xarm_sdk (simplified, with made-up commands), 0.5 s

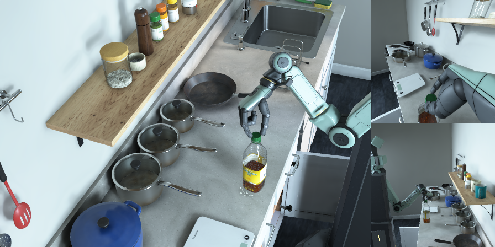R 189 -458 292, 38 27 -88, 59 -81 0, 14, tips 20 33 149, 20 79 150, 8 52 89, -13 48 79. Camera 1346 -136 1429, -66 -34 -67, -41 91 -6
arm.set_servo_cartesian([188.8, -458.2, 291.6, 180.0, -28.0, 35.8])
arm.set_gripper_position(100)
arm.move_thumb(20.5, 32.9, 148.8)
arm.move_index(20.4, 78.8, 150.5)
arm.move_middle(8.2, 52.3, 89.0)
arm.move_ring(-13.4, 48.4, 79.3)

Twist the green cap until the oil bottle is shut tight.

arm.set_servo_cartesian([189.2, -456.6, 282.7, 180.1, -28.2, 5.8])
arm.set_gripper_position(0)
arm.move_thumb(19.9, 38.7, 146.8)
arm.move_index(21.4, 71.5, 148.4)
arm.move_middle(8.2, 52.3, 86.4)
arm.move_ring(-13.4, 48.4, 76.8)
